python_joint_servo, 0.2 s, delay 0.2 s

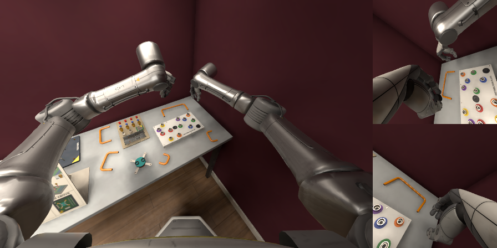R joints 70 23 -56 59 54 -63 20, 843 -72 954, -5 -9 -99, 90 44 -8, 29, tips 15 28 134, 26 73 136, 7 73 135, -11 44 71. L joints 65 40 -50 113 44 -97 45, 677 107 1099, 6 24 -97, -93 37 3, 13, tips 16 -35 134, 26 -63 135, 7 -63 135, -11 -46 60. Torso joints 759. Base. Camera 137 0 1457, 68 -1 -74, -1 -100 0
right.servo_j([1.218, 0.397, -0.977, 1.024, 0.939, -1.093, 0.353])
right.gripper.move(0.029)
right.move_thumb(0.015, 0.028, 0.134)
right.move_index(0.026, 0.073, 0.136)
right.move_middle(0.007, 0.073, 0.135)
right.move_ring(-0.011, 0.044, 0.071)
left.servo_j([1.139, 0.698, -0.868, 1.974, 0.773, -1.688, 0.788])
left.gripper.move(0.013)
left.move_thumb(0.016, -0.035, 0.134)
left.move_index(0.026, -0.063, 0.135)
left.move_middle(0.007, -0.063, 0.135)
left.move_ring(-0.011, -0.046, 0.060)
torso.move(0.759)
base.move(0.000, 0.000, 0.000)

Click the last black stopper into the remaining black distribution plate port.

right.servo_j([1.217, 0.397, -0.977, 1.025, 0.938, -1.093, 0.354])
right.move_index(0.026, 0.074, 0.136)
right.move_middle(0.007, 0.074, 0.136)
left.servo_j([1.082, 0.568, -1.039, 1.864, 0.538, -1.672, 0.890])
left.gripper.move(0.000)
left.move_thumb(0.014, -0.046, 0.130)
left.move_index(0.025, -0.058, 0.133)
left.move_middle(0.007, -0.057, 0.133)
